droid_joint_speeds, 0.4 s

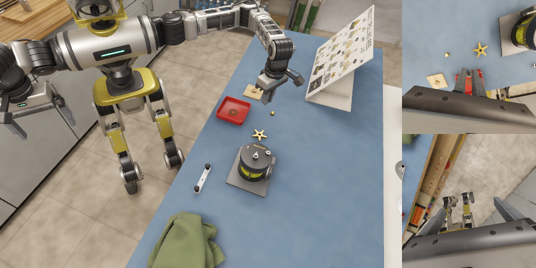R joints 138 53 -109 115 -56 97 -121, 344 -211 309, 0 0 -100, 0 -100 0, 110. L joints 94 91 -88 104 92 -96 29, 348 471 154, 0 0 -100, 27 -96 0, 14. Torso joints 376. Base. Camera 862 25 793, -57 21 -79, 36 93 -2

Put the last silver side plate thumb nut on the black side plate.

[0.02, 0.00, -0.03, 0.01, 0.00, -0.02, -0.01, 0.00, 0.38, -0.39, -0.32, -0.09, 0.08, -0.04, 1.69, 0.91, 0.003, 0.000, 0.000, 0.000]
